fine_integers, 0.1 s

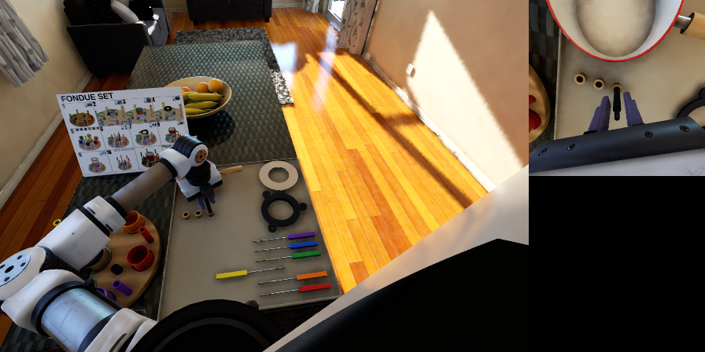R 703 -98 806, 0 0 -100, 14 -99 0, 24. Base. Camera 238 -39 1435, 57 -33 -76, -50 -87 0
70295,-9760,80643,31311,2155,44,2412,0,0,0

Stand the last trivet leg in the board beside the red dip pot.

70273,-9786,80588,31310,2149,62,12,2,16,0
